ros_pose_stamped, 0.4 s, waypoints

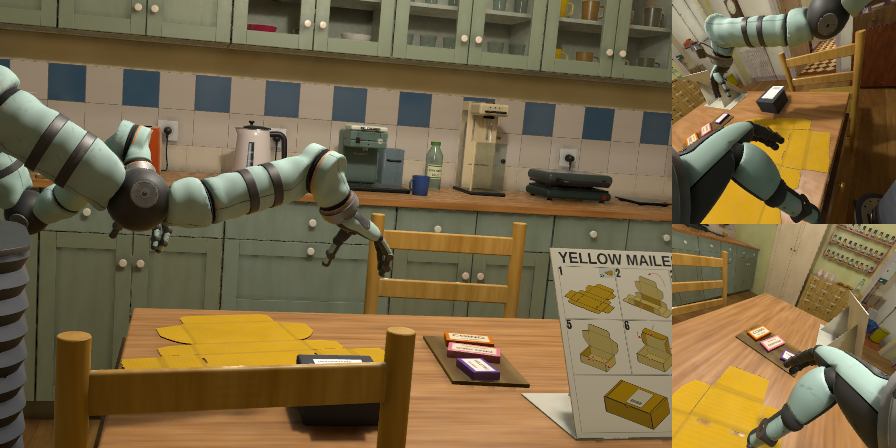R 685 -228 198, 3 40 -92, 97 -25 -7, 81, tips 13 -9 103, 18 88 104, 3 88 105. L 351 -3 202, -34 -18 -92, -64 76 9, 81, tips 13 9 103, 18 -88 104, 3 -88 105. Base. Camera 76 -1449 460, 42 90 -14, 91 -41 8
right_pose: {position: {x: 0.6847, y: -0.2280, z: 0.1984}, orientation: {x: -0.778, y: -0.595, z: -0.137, w: 0.151}}
right_gripper: {position: 0.0806}
right_thumb: {thumb_x: 0.0127, thumb_y: -0.0093, thumb_z: 0.1033}
right_index: {index_x: 0.0178, index_y: 0.0879, index_z: 0.1043}
right_middle: {middle_x: 0.0034, middle_y: 0.0880, middle_z: 0.1052}
left_pose: {position: {x: 0.3515, y: -0.0033, z: 0.2018}, orientation: {x: 0.343, y: -0.918, z: 0.026, w: 0.197}}
left_gripper: {position: 0.0806}
left_thumb: {thumb_x: 0.0128, thumb_y: 0.0093, thumb_z: 0.1033}
left_index: {index_x: 0.0178, index_y: -0.0880, index_z: 0.1043}
left_middle: {middle_x: 0.0035, middle_y: -0.0880, middle_z: 0.1052}
base: {forward: 0.0000, left: 0.0000, turn_left: 0.000}

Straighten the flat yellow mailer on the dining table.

right_pose: {position: {x: 0.7125, y: -0.2379, z: 0.2015}, orientation: {x: -0.783, y: -0.583, z: -0.150, w: 0.156}}
right_thumb: {thumb_x: 0.0126, thumb_y: -0.0093, thumb_z: 0.1033}
right_middle: {middle_x: 0.0034, middle_y: 0.0886, middle_z: 0.1053}
left_pose: {position: {x: 0.3411, y: -0.0255, z: 0.2024}, orientation: {x: 0.303, y: -0.928, z: 0.032, w: 0.216}}
left_thumb: {thumb_x: 0.0127, thumb_y: 0.0093, thumb_z: 0.1033}
left_index: {index_x: 0.0178, index_y: -0.0881, index_z: 0.1042}
left_middle: {middle_x: 0.0035, middle_y: -0.0885, middle_z: 0.1052}
base: {forward: -0.0001, left: 0.0001, turn_left: 0.000}
